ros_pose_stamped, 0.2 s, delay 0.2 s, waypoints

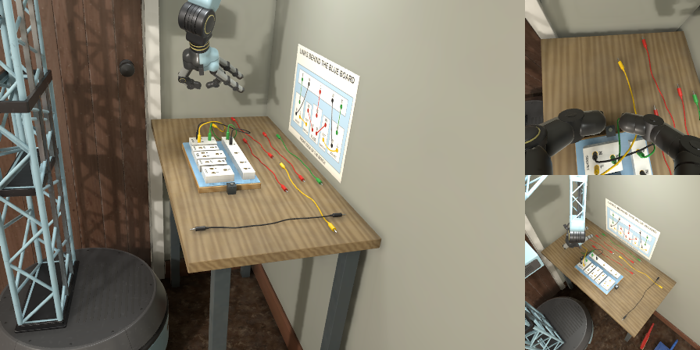R 443 129 203, 15 51 -85, 99 -12 10, 14, tips 0 -20 158, 30 124 157, 0 17 160, -30 123 158. Camera 265 -1342 616, 24 86 -44, 97 -23 8
pose: {position: {x: 0.4432, y: 0.1286, z: 0.2028}, orientation: {x: -0.711, y: -0.646, z: -0.236, w: 0.147}}
gripper: {position: 0.0138}
thumb: {thumb_x: 0.0000, thumb_y: -0.0197, thumb_z: 0.1581}
index: {index_x: 0.0303, index_y: 0.1242, index_z: 0.1573}
middle: {middle_x: 0.0000, middle_y: 0.0175, middle_z: 0.1601}
ring: {ring_x: -0.0303, ring_y: 0.1233, ring_z: 0.1583}

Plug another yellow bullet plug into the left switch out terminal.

pose: {position: {x: 0.4456, y: 0.1361, z: 0.1735}, orientation: {x: -0.746, y: -0.610, z: -0.245, w: 0.106}}
gripper: {position: 0.0137}
thumb: {thumb_x: 0.0000, thumb_y: -0.0196, thumb_z: 0.1582}
index: {index_x: 0.0303, index_y: 0.1234, index_z: 0.1576}
middle: {middle_x: 0.0000, middle_y: 0.0167, middle_z: 0.1595}
ring: {ring_x: -0.0303, ring_y: 0.1260, ring_z: 0.1560}
